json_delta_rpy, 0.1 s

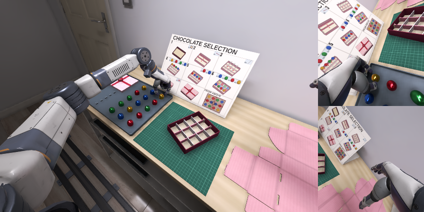R 477 -319 272, 0 0 -100, 100 0 0, 96, tips 15 -12 123, 21 106 124, 4 106 125, -13 107 122, -28 104 102. L 668 154 38, -3 6 -100, -42 91 6, 18, tips 15 -24 125, 15 -70 125, 7 -43 74, -10 -41 66, -21 -39 59. Base. Head 15 44. Camera 129 22 482, 69 19 -70, 26 -96 0

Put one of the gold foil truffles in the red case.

{"left": {"position": {"x": -0.5, "y": -0.4, "z": -3.4}}}
